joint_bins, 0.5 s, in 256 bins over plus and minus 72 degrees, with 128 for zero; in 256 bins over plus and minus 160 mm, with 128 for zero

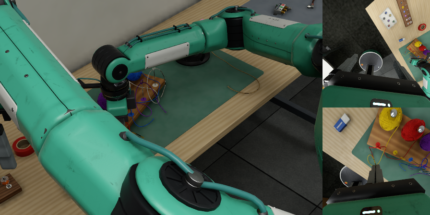R joints 50 60 -50 103 72 -98 28, 556 -393 900, -1 0 -100, 12 -99 0, 1. L joints 122 5 -104 60 -57 98 -127, 649 -17 1259, 0 0 -100, 0 -100 0, 110. Torso joints 638. Camera 395 514 1763, 4 -75 -66, -100 -1 -5

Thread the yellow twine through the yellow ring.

132 123 132 109 125 125 156 6 128 128 128 128 128 128 128 255 128
